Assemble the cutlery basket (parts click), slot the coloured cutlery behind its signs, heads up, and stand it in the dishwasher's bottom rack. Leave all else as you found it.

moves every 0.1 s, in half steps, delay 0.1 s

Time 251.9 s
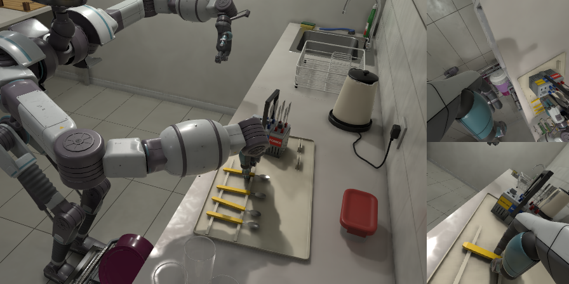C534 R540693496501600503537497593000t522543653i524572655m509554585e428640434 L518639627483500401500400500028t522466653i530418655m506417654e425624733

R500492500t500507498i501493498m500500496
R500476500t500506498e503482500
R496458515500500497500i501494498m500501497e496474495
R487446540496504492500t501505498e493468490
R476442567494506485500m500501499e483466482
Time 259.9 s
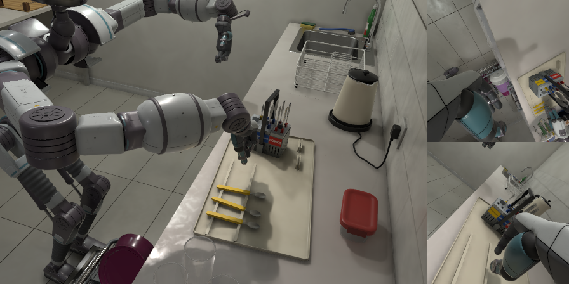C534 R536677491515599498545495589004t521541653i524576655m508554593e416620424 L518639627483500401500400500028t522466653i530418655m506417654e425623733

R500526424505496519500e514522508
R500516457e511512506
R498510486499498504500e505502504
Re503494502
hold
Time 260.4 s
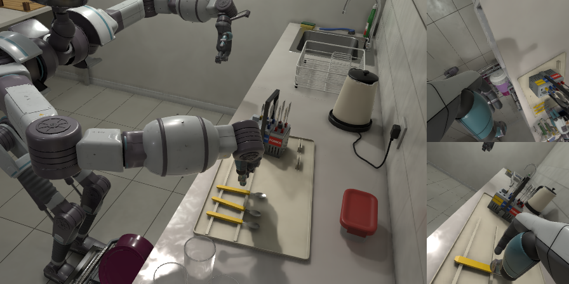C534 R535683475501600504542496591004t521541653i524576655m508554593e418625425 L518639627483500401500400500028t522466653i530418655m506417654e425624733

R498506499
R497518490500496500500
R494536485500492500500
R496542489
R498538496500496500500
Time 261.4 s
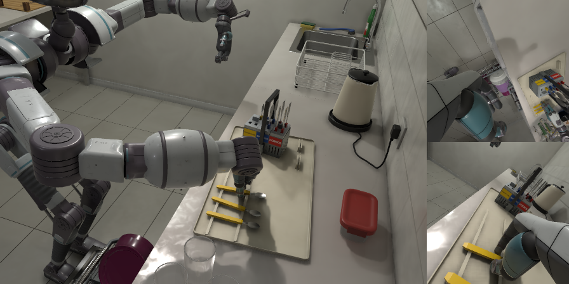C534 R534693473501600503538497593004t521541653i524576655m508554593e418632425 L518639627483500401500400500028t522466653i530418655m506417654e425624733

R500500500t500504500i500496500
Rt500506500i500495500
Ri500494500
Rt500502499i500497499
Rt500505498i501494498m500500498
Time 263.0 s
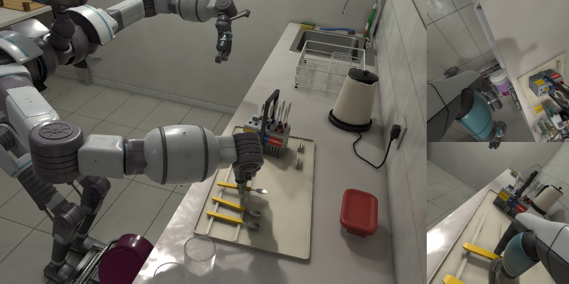C534 R534688474501600503539497592000t521544653i524572655m508554581e418628425 L518639627483500401500400500028t522466653i530418655m506417654e425623733

R510430586500520500500t501507498i501494498e508450509
R510434596498520493500e504444508
R507438599495520484500e495440504
R505440592492518474500e487438500
R501442584490514467500
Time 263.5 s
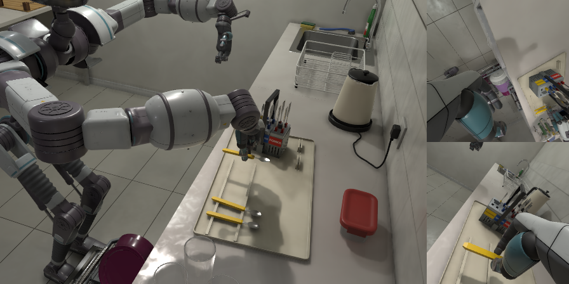C534 R537671495505600500554497584000t521544653i524573655m508555580e420615427 L518639627483500401500400500028t522466653i530418655m506417654e425624733

R499450573485510463500m500500501
R500458563484508462500
R500460556485504461500
R498466552484502462500
R497470546484502462500
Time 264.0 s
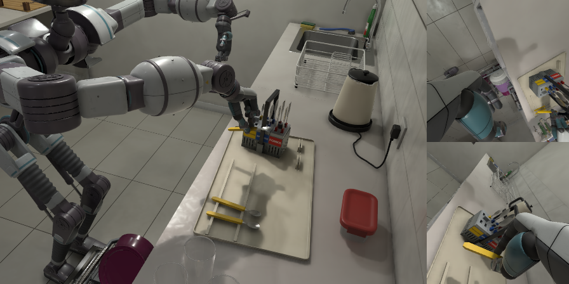C534 R539658513536592485559490580000t521544653i524573655m508555580e417599429 L518639627483500401500400500028t522466653i530418655m506417654e425623733

R499474544482502464500e504486508
R500480543482502464500e512508507
R502482540481502463500e518528503
R503486535482500461500e520542503
R503492532482500461500e525550507
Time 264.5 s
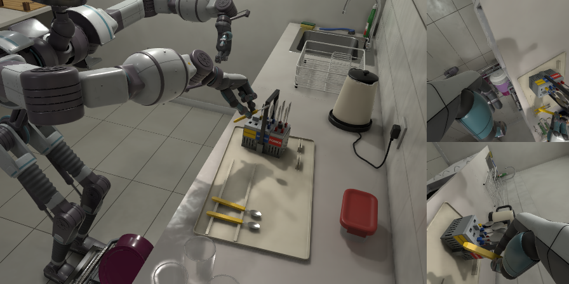C534 R540650524563572471556483581000t521544653i524573655m508555580e419597431 L518639627483500401500400500028t522466653i530418655m506417654e425623733

R503498532481500463500e528554509
R506500532481500463500e530552513
R506506532481500463500
R505510529481500463500
R506512528481500463500
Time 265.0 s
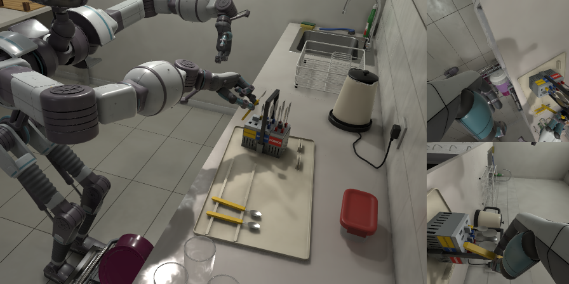C534 R542648533582542462550479584000t521544653i524573655m508555580e426610434 L518639627483500401500400500028t522466653i530418655m506417654e425624733

R508514526481500463500e528560519
R508516526480500460500e527558521
R509518525480502460500e527560524
R509522522483502467500e525556524
R507516518485500473500e517544518
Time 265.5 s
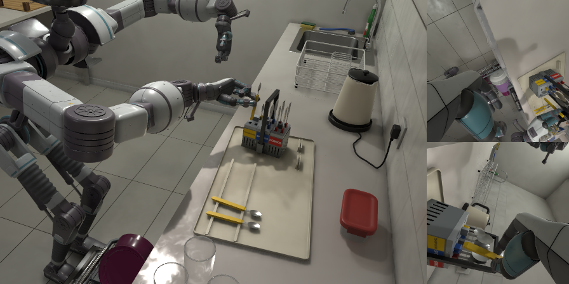C534 R544649540590506458542477588000t521544653i524573655m508555580e434625439 L518639627483500401500400500028t522466653i530418655m506417654e425624733

R505510509491500483500e508528509
R502506504496500492500e505512506
hold
hold
hold
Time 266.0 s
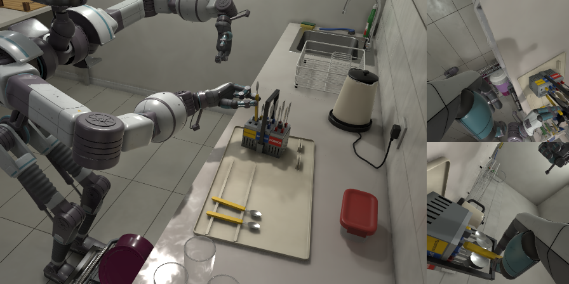C534 R545650543590491458539478589000t521544653i524573655m508555580e436631442 L518639627483500401500400500028t522466653i530418655m506417654e425623733

hold
hold
R501500498
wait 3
R501506498497502500500
R501512498496502502500
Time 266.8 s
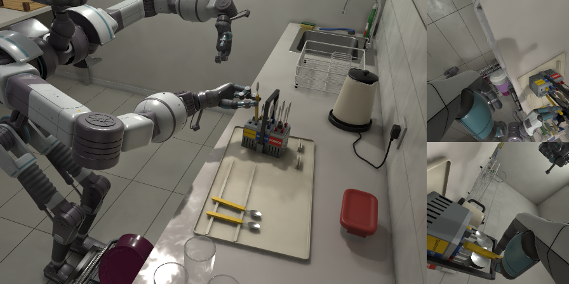C534 R545651542590491458540478589000t521544653i524573655m508555580e436631442 L518639627483500401500400500028t522466653i530418655m506417654e425623733

R503522500496502502500
R506532499499502502500
R507546500499502502500e507520508
R507552500499502504500e509520512
R506548502499500504500e504520505
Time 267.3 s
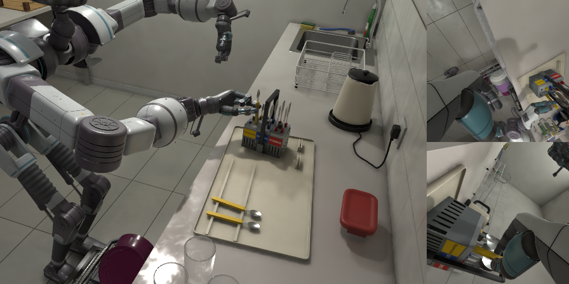C534 R546659542590491456542481589000t521544653i524573655m508555580e437635443 L518639627483500401500400500028t522466653i530418655m506417654e425624733

R504538501499500504500e502518504
R502520501
hold
R500500500
hold
Rt501505499i501495499
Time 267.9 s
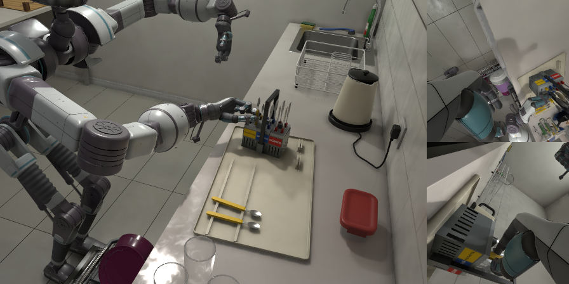C534 R547666542590493456542483589000t521544653i524573655m508555580e438638444 L518639627483500401500400500028t522466653i530418655m506417654e425624733

Rt500502500i500498500
Rt500499500i500501500
hold
Ri500501499
Rt500499500
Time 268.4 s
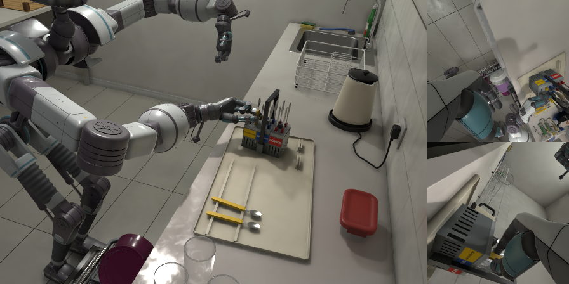C534 R547666542590493456542483589002t521542653i524574655m508555580e438638444 L518639627483500401500400500028t522466653i530418655m506417654e425624733

Rt500497500i499503500
hold
R499500502502500501500m500500502
R491498505504498505500m500498504
R481494508506498512500m500498505
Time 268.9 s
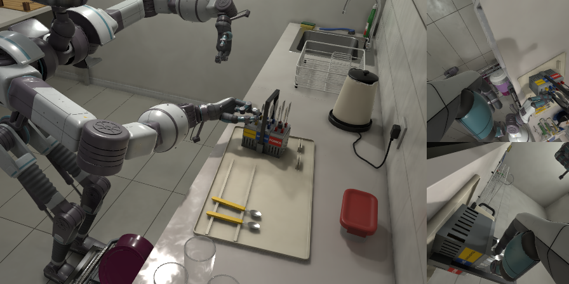C534 R547666542590494456542482589006t521540653i523577655m508555581e438638444 L518639627483500401500400500028t522466653i530418655m506417654e425624733

R471488505510498520500m500498505
R467486500512498527500m500498505e484458478
R471488488516498532500m500500503e480448474
R480490477516498535500t500501500i500498500m500502506e475446473
R486492469518500536500t500503499i500497499m500502504e470448470
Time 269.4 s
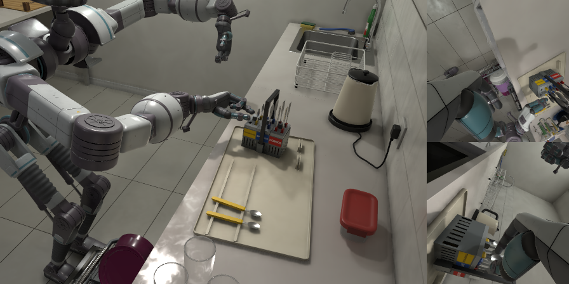C534 R541664543590515458544482588004t521540653i523577655m509552588e435631440 L518639627483500401500400500028t522466653i530418655m506417654e425624733

R488490466518500536500t500501500i500499500m500502504e468444470
R488492466518500536500e468444473
R488492466518500536500i500500501e467444474
R491496463518500536500e467442477
R494494462518500536500
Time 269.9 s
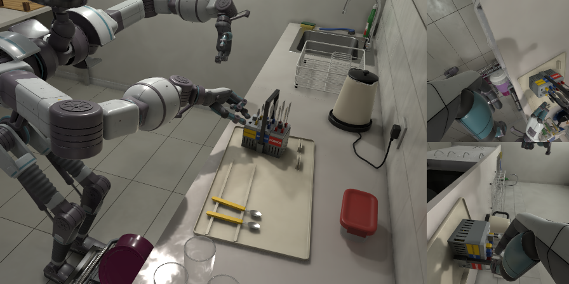C534 R537664534580548464549484586004t521541653i524576655m509555593e427617433 L518640627483500401500400500028t522466653i530418655m506417654e425624733

R495498458518500536500
R496500459518500536500
R500502454518500536500
R501506453518500536500
R502508448518500536500
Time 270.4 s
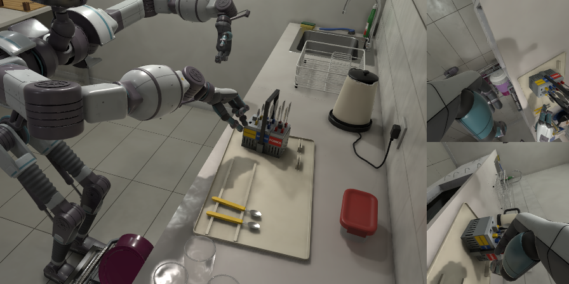C534 R534665524560576473554487583004t521540653i524575655m509555593e418602429 L518639627483500401500400500028t522466653i530418655m506417654e425624733

R504508445518502536500e485478496
R505510441518502536500e488516486
R504516435519500537500
R506520426518500536500
R507522419518498536500
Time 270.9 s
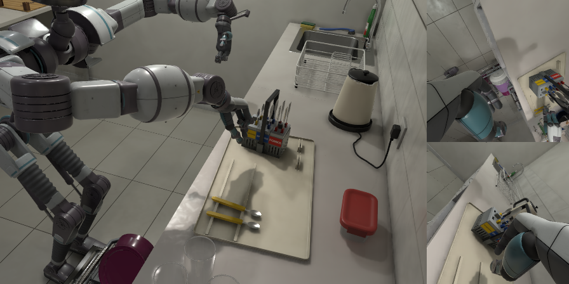C534 R534668509532594487557492581004t521540653i524575655m509555593e414600426 L518639627483500401500400500028t522466653i530418655m506417654e425624733

R502524408517498533500e498554486
R498524400515498529500e497548488
R498524395512498524500e496544489
R495528392508498519500e491540488
R493528391503498510500e485526486
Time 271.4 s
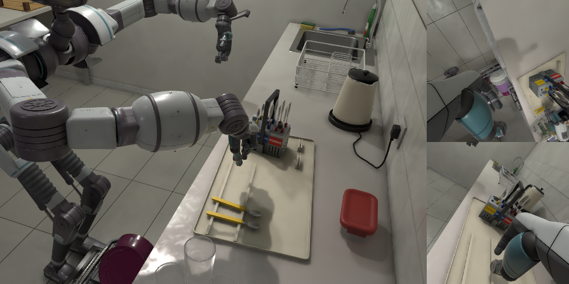C534 R533675486505600501557496582004t521540653i524575655m509555593e413614422 L518639627483500401500400500028t522466653i530418655m506417654e425624733

R495526395499498504500e483524487
R495526408499498502500e486520489
R499522426498498499500
R500512457
hold
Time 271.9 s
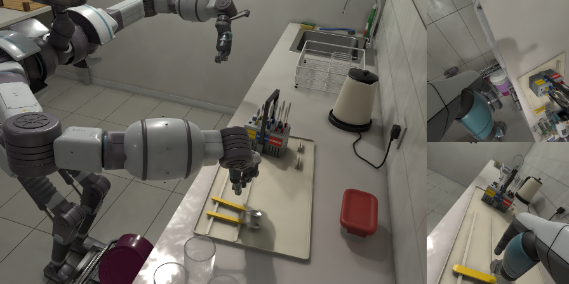C534 R531682460501600503556497583004t521540653i524575655m509555593e409621419 L518639627483500401500400500028t522466653i530418655m506417654e425623733

hold
R500500503
hold
hold
R495510494
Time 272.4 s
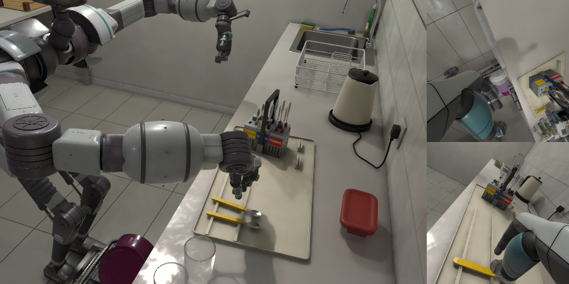C534 R531682459501600503556497583004t521540653i524575655m509555593e409621419 L518639627483500401500400500028t522466653i530418655m506417654e425623733

R491522488
R488534486
R489538484500502500500
R493534490
R498528496e498506499
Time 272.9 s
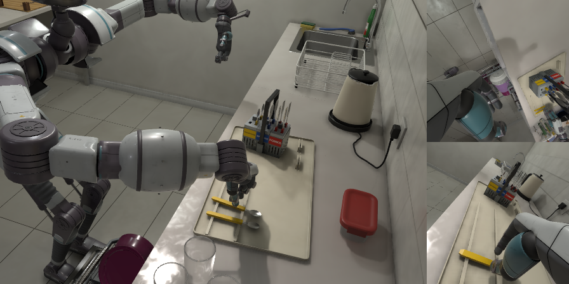C534 R529688456501600503556497583004t521540653i524575655m509555593e407625418 L518639627483500401500400500028t522466653i530418655m506417654e425623733

R502522501
R502516501
hold
hold
R500500500t500502500i500497500
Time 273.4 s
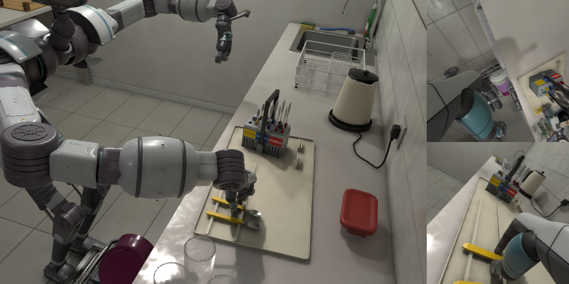C534 R529694456501600502556497583004t521540653i524575655m509555593e407626418 L518639627483500401500400500028t522466653i530418655m506417654e425624733

Rt500505500i501493500
hold
Rt500501500i500497499
Rt501504498i501494497m500500499
Rt501508497i501491496m500499496
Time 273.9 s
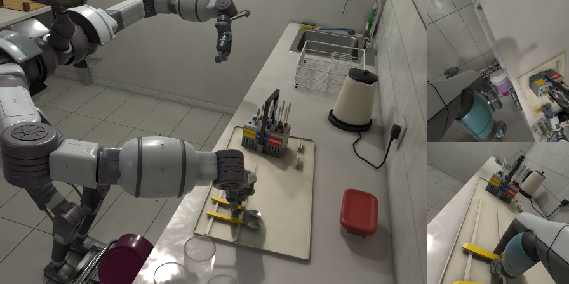C534 R529693456501600502556497583001t521542654i524572656m509555593e407626418 L518639627483500401500400500028t522466653i530418655m506417654e425624733

Rt501511497i502490497
Rm500500496
Rm500500496
Rm500500496
Rm500500496
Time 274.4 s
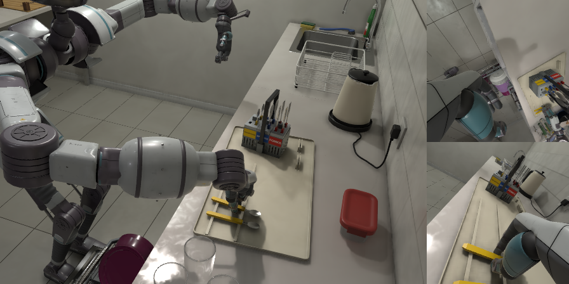C534 R529694455501600502556497583000t521543653i525571655m509554588e407626418 L518639627483500401500400500028t522466653i530418655m506417654e425624733

hold
Rm500500496
hold
R499500502m500500496
hold
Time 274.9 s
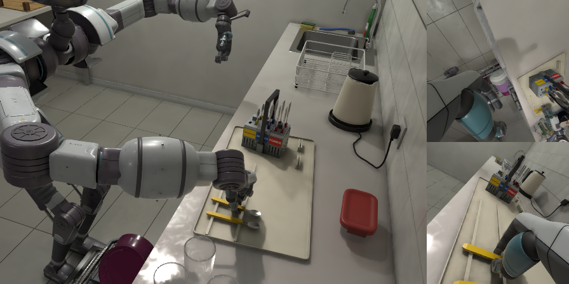C534 R529694455501600502556497583000t521543653i525571655m509554582e407626418 L518639627483500401500400500028t522466653i530418655m506417654e425624733

hold
Rt502509497m500502498
hold
R500492500t502508498i501491497m500501499
R500476500i501492497
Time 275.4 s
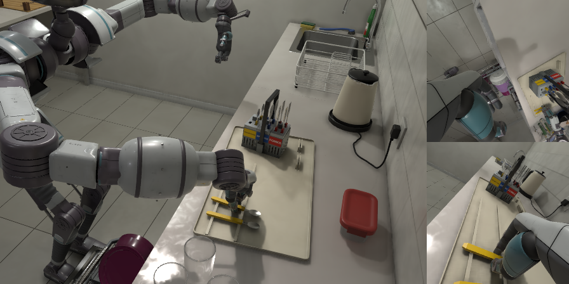C534 R529694456501600502556497583000t522543653i525571655m509556578e406626417 L518639627483500401500400500028t522466653i530418655m506417654e425624733

R499460514t501507498
R500450540t501507498i501493498e505470504
R500448568500500503500e511468509
R502448590t501506498i501494498m500500501e516468512
R500456601e515466514
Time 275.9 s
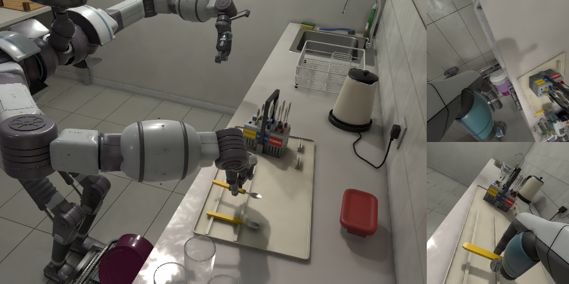C534 R529682466500600503557498582001t522543653i524571655m509556578e407621418 L518639627483500401500400500028t522466653i530418655m506417654e425624733

R502454602500502497500e516462515 Le502500501
R501454604498502493500e516464515
R498458604496502489500t501506499e512462514
R499452606493500482500m500500501e511452516
R497456606490500480500e511448519
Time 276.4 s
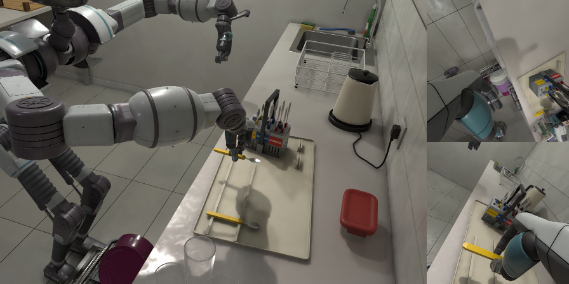C534 R530671492506600499558497582001t522542653i525571655m509556579e412611422 L518639627483500401500400500028t522466653i530418655m506417654e425624733

R495454605488500476500e509436522
R495460602486500472500
R497458599484500468500
R498462594484500465500
R500466586484500465500
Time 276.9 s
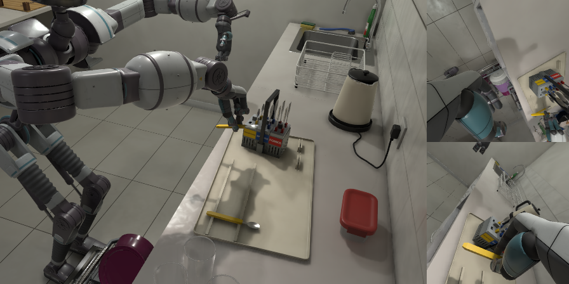C534 R530659519530594487557493582001t522542653i525571655m509556580e415595429 L518639627483500401500400500028t522466653i530418655m506417654e425624733

R501472577481500465500e521448541
R503476568481500465500
R505482562481500465500
R509486555482500464500
R512490550482500464500
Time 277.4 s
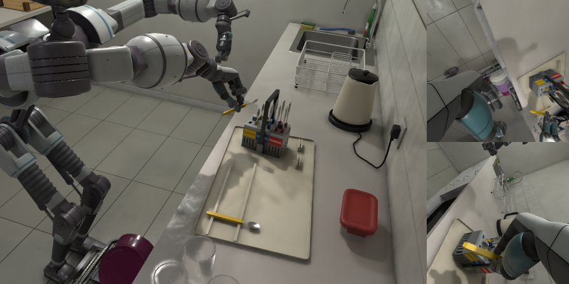C534 R532651537557577472554490583001t522542653i525571655m509556580e422585439 L518639627483500401500400500028t522466653i530418655m506417654e425624733

R513492545482500464500
R514496541481498465500e539528528
R516498535481498465500e538528529
R518502532482500464500e540532530
R519506527482500464500e540538530
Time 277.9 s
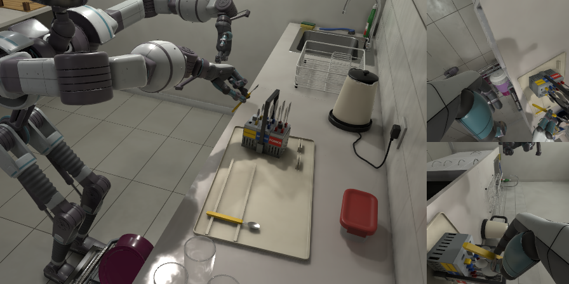C534 R537649548578550462550487586001t522542653i525571655m509556580e432592446 L518639627483500401500400500028t522466653i530418655m506417654e425624733

R519508525481500463500
R520510523480500464500
R523514520481500465500
R524514518481500465500e532540530
R525516514481500463500e531540532
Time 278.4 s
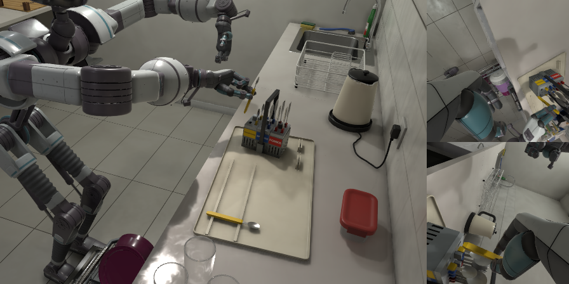C534 R543649554588517457546486588001t522542653i525571655m509556580e442603453 L518639627483500401500400500028t522466653i530418655m506417654e425624733

R520514513483500467500
R518512509487500475500
R512508504491500485500
hold
hold
